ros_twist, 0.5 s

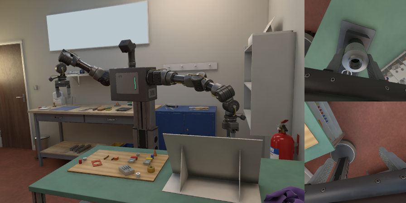R 454 -365 390, 0 0 -100, 0 -100 0, 110. L 314 826 137, 0 0 -100, 83 55 0, 51. Base. Camera 1616 1050 557, -87 -48 -14, -48 88 -4

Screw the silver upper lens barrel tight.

right_twist: {linear: {x: 0.000, y: 0.000, z: 0.000}, angular: {x: 0.00, y: 0.00, z: 0.00}}
right_gripper: {position: 0.110}
left_twist: {linear: {x: -0.001, y: -0.001, z: 0.000}, angular: {x: 0.00, y: 0.00, z: -2.17}}
left_gripper: {position: 0.041}
cmd_vel: {linear: {x: 0.000, y: 0.000}, angular: {z: 0.000}}
